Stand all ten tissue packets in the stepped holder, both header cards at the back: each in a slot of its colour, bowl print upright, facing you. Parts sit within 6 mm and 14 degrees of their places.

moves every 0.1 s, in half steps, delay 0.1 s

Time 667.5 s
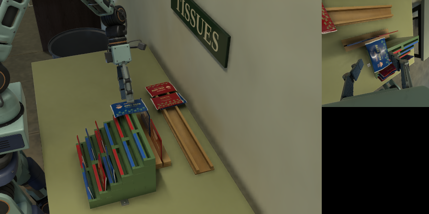C538 R466697518516586451527449419090e411573512

R496514510466500489460
R498516506468500489465
R500516504470500489500
R504512494474500491500
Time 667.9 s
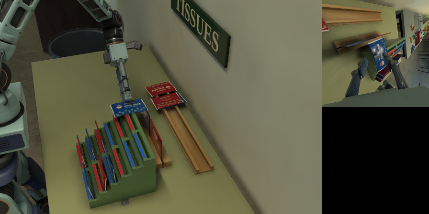C538 R465700520522569431522428434043e412585527

R504508486480500494500
R506504484488498496500
R504502488492498498500
hold
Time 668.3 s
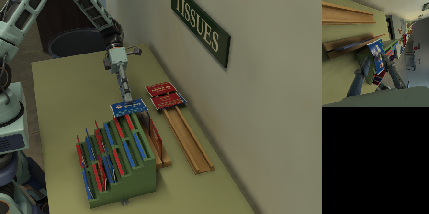C538 R466701518526558423519419445042e413590532

hold
hold
hold
hold
R498504490500502498500
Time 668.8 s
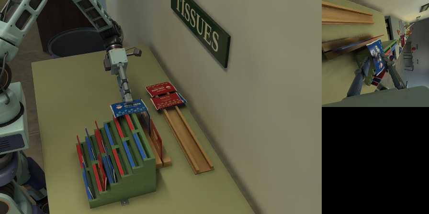C538 R466701517526557422519418446042e413590532

R496506480
R500506476
R506502480
R506492488502500500500
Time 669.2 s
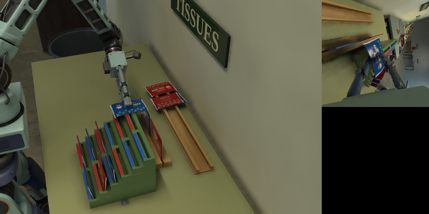C538 R466702513526557422518418446042e413590532

R502482496
R500474498
R500470498
R500470496
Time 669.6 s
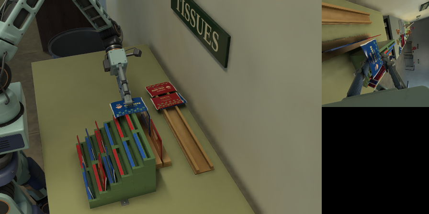C538 R467697512526558423518418445042e412586529

R500474496498500500465
R502484496
R502494498500500500500
hold
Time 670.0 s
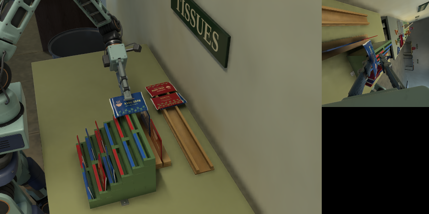C538 R467693511526557422518418445015e410583527

hold
hold
R500498500
R500492498502502500500
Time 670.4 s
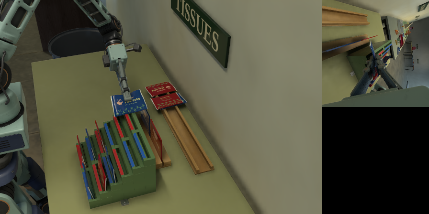C538 R467693511526557422518418445003e410583527

R498484496506504498500
R494482490512508496500
R492486486518514492500
R492490482524518490500
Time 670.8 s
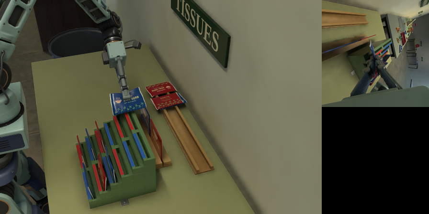C538 R466690509523563426511423438002e409578522

R490490480528522489500
R488490480528522489500
R488492480528522489500
R488492480528522489500
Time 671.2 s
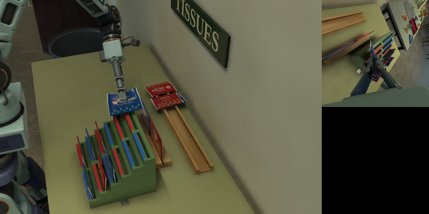C538 R464688505518576437494437422002e405570511

R490492480528522489500
R488492480528524489500
R488494480528524489500
R490496482524526492500
